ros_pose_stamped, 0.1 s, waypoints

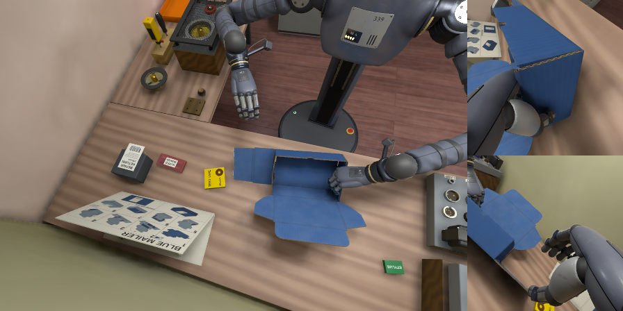R 485 -236 254, 34 26 -90, 72 54 43, 57, tips 15 11 124, 21 83 126, 4 83 125, -12 84 122, -28 86 109. L 547 133 76, 17 6 -98, -20 98 3, 4, tips 18 -42 122, 20 -62 125, 4 -59 124, -12 -59 121, -28 -59 110. Base. Camera 885 -24 929, -30 -27 -91, -44 89 -11
right_pose: {position: {x: 0.4848, y: -0.2358, z: 0.2545}, orientation: {x: 0.436, y: 0.873, z: 0.197, w: 0.098}}
right_gripper: {position: 0.0573}
right_thumb: {thumb_x: 0.0152, thumb_y: 0.0108, thumb_z: 0.1245}
right_index: {index_x: 0.0210, index_y: 0.0830, index_z: 0.1256}
right_middle: {middle_x: 0.0041, middle_y: 0.0830, middle_z: 0.1252}
right_ring: {ring_x: -0.0123, ring_y: 0.0837, ring_z: 0.1217}
right_little: {little_x: -0.0277, little_y: 0.0858, little_z: 0.1092}
left_pose: {position: {x: 0.5470, y: 0.1329, z: 0.0760}, orientation: {x: -0.097, y: 0.991, z: 0.021, w: 0.086}}
left_gripper: {position: 0.0035}
left_thumb: {thumb_x: 0.0180, thumb_y: -0.0420, thumb_z: 0.1224}
left_index: {index_x: 0.0205, index_y: -0.0617, index_z: 0.1248}
left_middle: {middle_x: 0.0042, middle_y: -0.0593, middle_z: 0.1237}
left_ring: {ring_x: -0.0124, ring_y: -0.0591, ring_z: 0.1209}
left_little: {little_x: -0.0277, little_y: -0.0589, little_z: 0.1096}
base: {forward: 0.0000, left: 0.0000, turn_left: 0.000}

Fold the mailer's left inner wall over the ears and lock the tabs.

right_pose: {position: {x: 0.4850, y: -0.2357, z: 0.2540}, orientation: {x: 0.439, y: 0.872, z: 0.194, w: 0.097}}
right_gripper: {position: 0.0570}
right_thumb: {thumb_x: 0.0150, thumb_y: 0.0101, thumb_z: 0.1244}
right_index: {index_x: 0.0211, index_y: 0.0833, index_z: 0.1256}
right_middle: {middle_x: 0.0041, middle_y: 0.0833, middle_z: 0.1252}
right_ring: {ring_x: -0.0124, ring_y: 0.0842, ring_z: 0.1217}
right_little: {little_x: -0.0277, little_y: 0.0859, little_z: 0.1090}
left_pose: {position: {x: 0.5361, y: 0.1328, z: 0.0698}, orientation: {x: -0.098, y: 0.968, z: 0.023, w: 0.231}}
left_gripper: {position: 0.0000}
left_thumb: {thumb_x: 0.0177, thumb_y: -0.0567, thumb_z: 0.1160}
left_index: {index_x: 0.0205, index_y: -0.0551, index_z: 0.1230}
left_middle: {middle_x: 0.0050, middle_y: -0.0491, middle_z: 0.1185}
left_ring: {ring_x: -0.0123, ring_y: -0.0581, ring_z: 0.1208}
left_little: {little_x: -0.0276, little_y: -0.0602, little_z: 0.1096}
base: {forward: -0.0003, left: 0.0000, turn_left: 0.000}
